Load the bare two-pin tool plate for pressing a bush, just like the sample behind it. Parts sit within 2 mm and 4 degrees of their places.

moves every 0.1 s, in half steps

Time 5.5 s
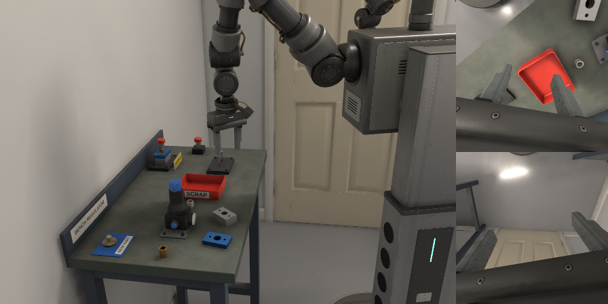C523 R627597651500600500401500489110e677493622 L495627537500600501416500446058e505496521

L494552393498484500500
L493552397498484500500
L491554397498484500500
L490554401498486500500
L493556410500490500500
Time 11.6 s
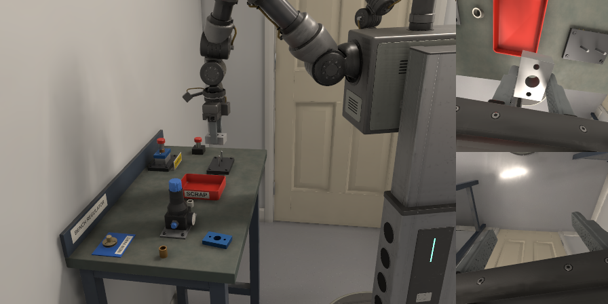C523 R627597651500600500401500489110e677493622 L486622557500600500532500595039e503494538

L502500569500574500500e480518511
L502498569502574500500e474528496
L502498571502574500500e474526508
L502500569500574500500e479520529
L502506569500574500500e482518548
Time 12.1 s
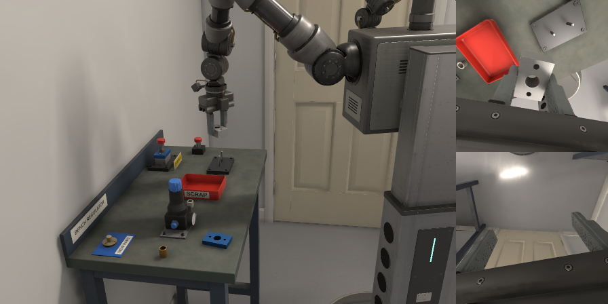C523 R627597651500600500401500489110e677493622 L487622574500600500582500558039e497499541

L502514569500574500500
L503526567500574500500
L502546561500574500500
L501562553502570500500
L500576538502554500500
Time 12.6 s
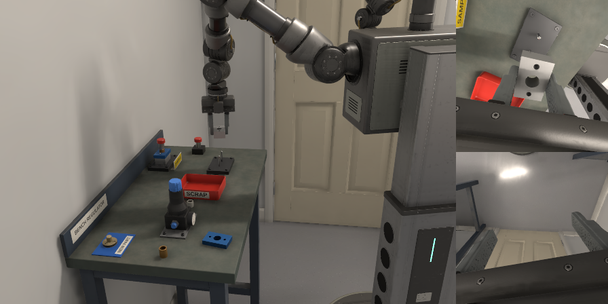C523 R627597651500600500401500489110e677493622 L488630589500600500600500500039e491508555

L500580524502538500500e462570546
L502568513500518500500e470560535
L501548504
L502524500
L500508498
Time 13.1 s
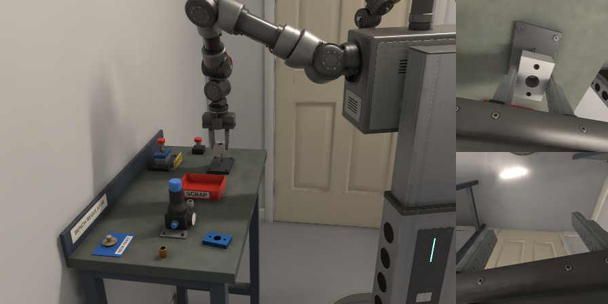C523 R627597651500600500401500489110e677493622 L488645593500600500599500483039e484520562

hold
hold
L502498500500502500500
hold
hold
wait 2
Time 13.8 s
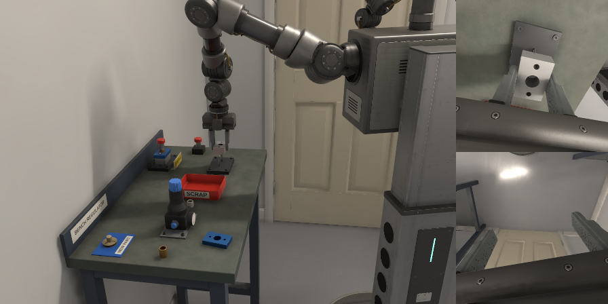C523 R627597651500600500401500489110e677493622 L488645592500600500598500482039e484521562

L498504498
L498512498
L498518498
L500520500
L500526500
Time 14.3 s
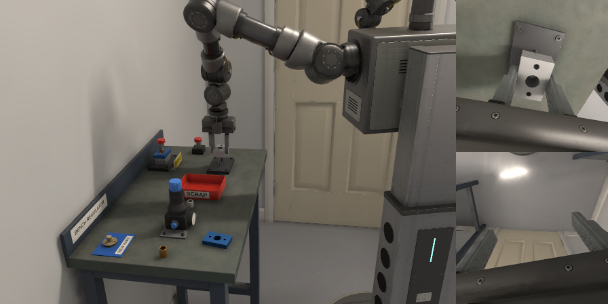C523 R627597651500600500401500489110e677493622 L487649592500600500598500482039e482523563

L502534500
L500538500
L500536500
L500528500
L500520500
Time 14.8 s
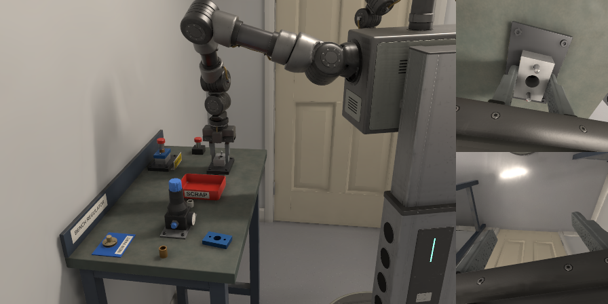C523 R627597651500600500401500489110e677493622 L487657592500600500598500482039e479532564

hold
hold
hold
hold
L500502500500500502513
hold
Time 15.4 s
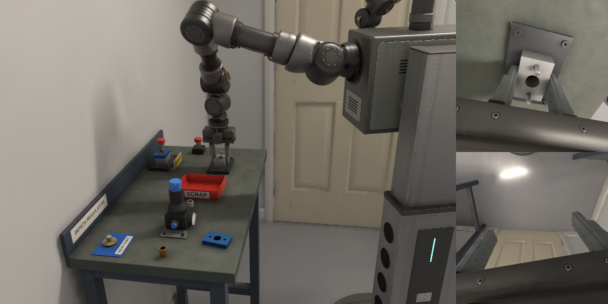C523 R627597651500600500401500489110e677493622 L487658592500600500598500482039e479533564

hold
hold
L500496500
L502478498
L503456496500500500534e517454497
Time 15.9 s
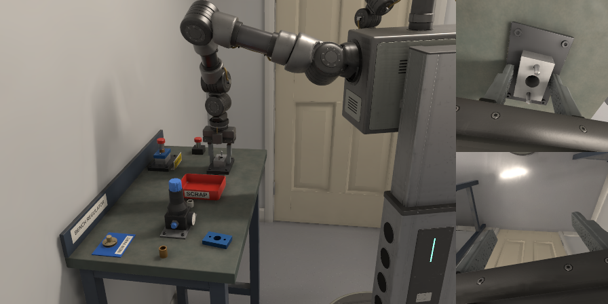C523 R627597651500600500401500489110e677493622 L487657592499600500598501482052e479532564

L501434482e525432482
L502424464e530420465
L503438434500502500500e527428448
L504458407500504500500e525444439
L502482391e519462436
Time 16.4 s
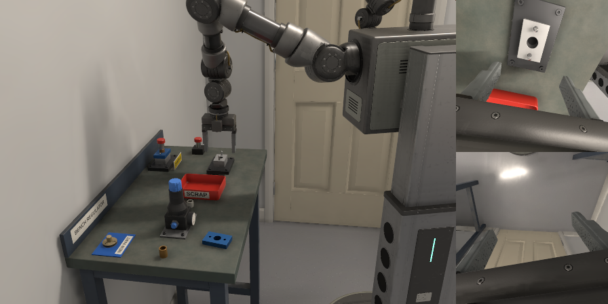C523 R628597651500600500401500489110e677493622 L488642581499600500598501481086e485516555

L501494385498504498500e515472436
L502500383498506500500e512480439
L502500381500506500500e514482440
L504500383500506500500
L502498381498506500500
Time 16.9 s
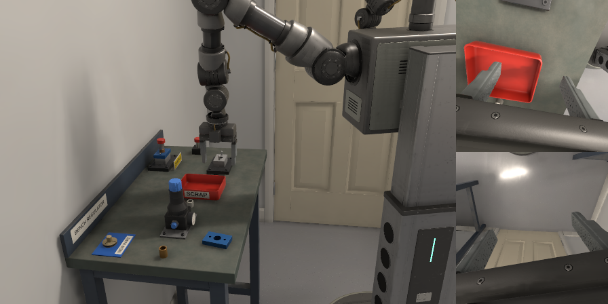C523 R627597651500600500401500489110e677493622 L487642553499600501597501477086e489510539

L504498381498506500500
L502500379498506500500
L502500381500504500500
L502500381500504500500
L504500381500506500500
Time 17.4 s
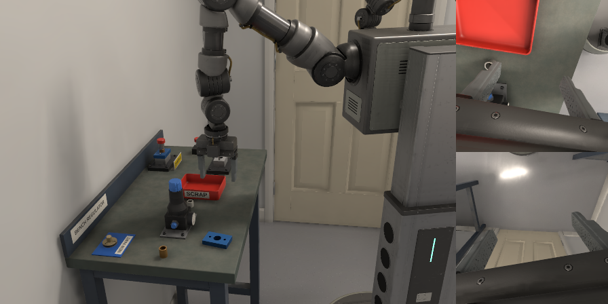C523 R627597651500600500401500489110e677493622 L488642524499600501596501472086e493509525

L504500381498506500500
L504498383498506500500
L502500381
L503504385500504500500
L503508389500506500500
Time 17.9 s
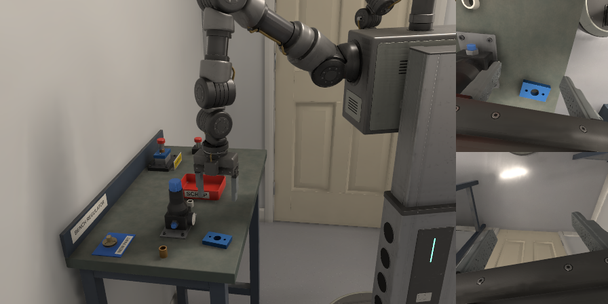C523 R627597651500600500401500489110e677493622 L488642496500600501595501468086e496511512

L502520403
L502534415498504500500
L502548440e516546432
L501556460e535544413
L499552480e538540419
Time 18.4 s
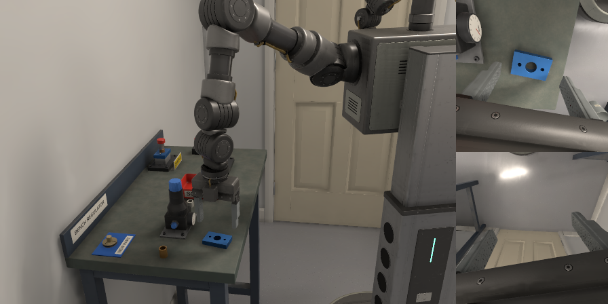C523 R627597651500600500401500489110e677493622 L488649478500600500594500465086e500521495

L501540492e526536446
L500522500
L500510502
hold
hold
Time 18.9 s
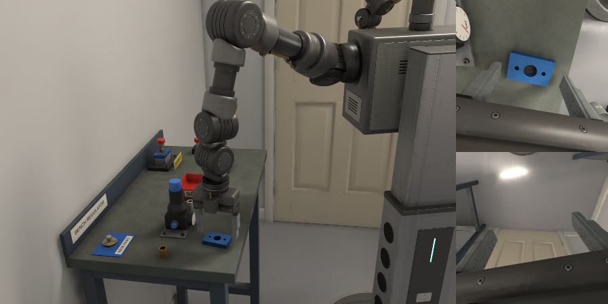C523 R627597651500600500401500489110e677493622 L488657477500600500594500465086e503526488

hold
hold
L498510502e504510489
L496522501e508522479
L496528501e511528473
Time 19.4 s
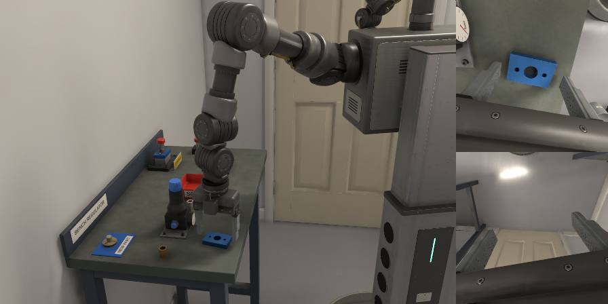C523 R627597651500600500401500489110e677493622 L487658477500600500594500465086e503528486

L498526500500500500460e510526477
L500514500500500500460e507516485
L502506500500500500460
L502500500500500500460
L500500502500500500490
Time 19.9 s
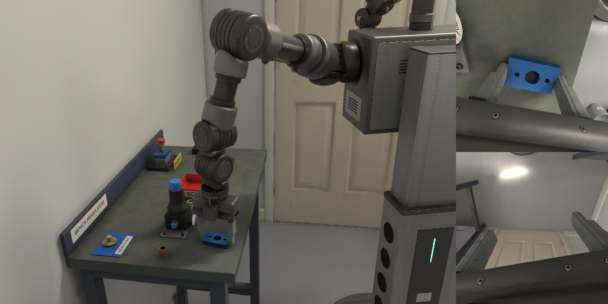C523 R627597651500600500401500489110e677493622 L487662477500600500594500465067e505531483

L500500500500500500490
L500496500500500500490
L500478500
L499454506500498500500
L501428520500488500500
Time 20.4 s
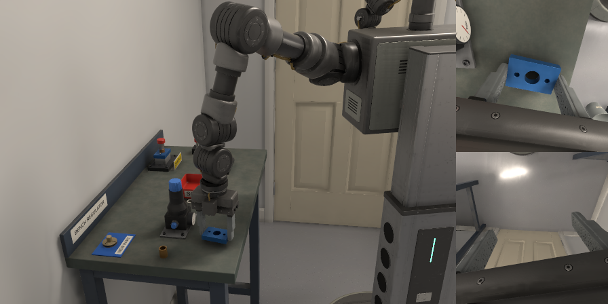C523 R627597651500600500401500489110e677493622 L487656477500600500594500466067e505528484

L501414541500478500500
L502422573500464500500
L501442602502450500500
L497468625502442500500
L495484635502438500500
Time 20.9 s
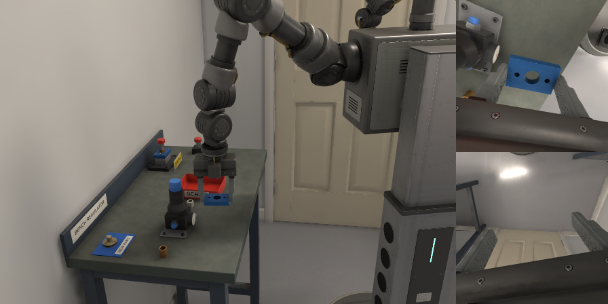C523 R628597651500600500401500489110e677493622 L487642499499600500600501502067e507512495

L497492639500436500500e463494552
L499494640500434500500
L500492640502434500500
L501492638502436500500
L499492640502436500500
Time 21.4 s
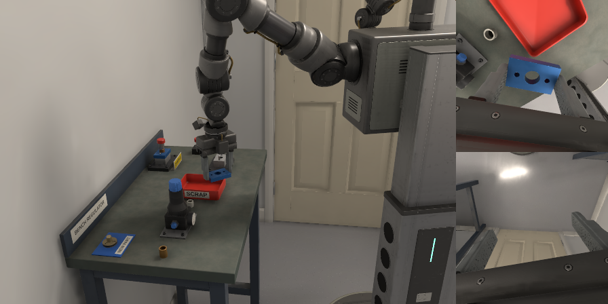C523 R627597651500600500401500489110e677493622 L487640533500600500585500553067e497512510

L499494638500436500500
L499494640502434500500
L498492642502434500500
L499492640502436500500
L499492638502438500500
